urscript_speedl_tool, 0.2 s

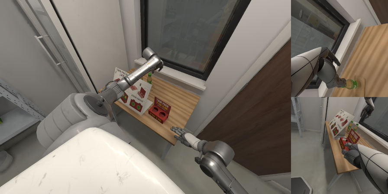R 205 660 191, -26 96 -9, -31 0 95, 40, tips 30 104 101, 29 155 104, 4 166 110, -19 156 106. L 94 510 759, -16 94 29, -85 2 -53, 30, tips 13 -18 134, 16 -81 135, 7 -47 80, -11 -43 71. Base. Head 45 48. Camera 798, 0 74 67, 100 0 0

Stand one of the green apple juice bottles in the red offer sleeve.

speedl(in_tool([0.000, 0.000, 0.000, 0.00, 0.00, 0.00]), a=5) # right
rq_move(157) # right
set_thumb([0.000, 0.000, 0.000]) # right
set_index([0.000, 0.000, 0.000]) # right
set_middle([0.000, 0.000, 0.000]) # right
set_ring([0.000, 0.000, 0.000]) # right
speedl(in_tool([-0.171, -0.036, 0.113, 0.09, -0.42, 0.26]), a=5) # left
rq_move(179) # left
set_thumb([0.000, 0.000, 0.000]) # left
set_index([0.000, 0.000, 0.000]) # left
set_middle([0.000, 0.000, 0.000]) # left
set_ring([0.000, 0.000, 0.000]) # left
set_base([0.000, 0.000, 0.00])
set_head([0.00, 0.00])
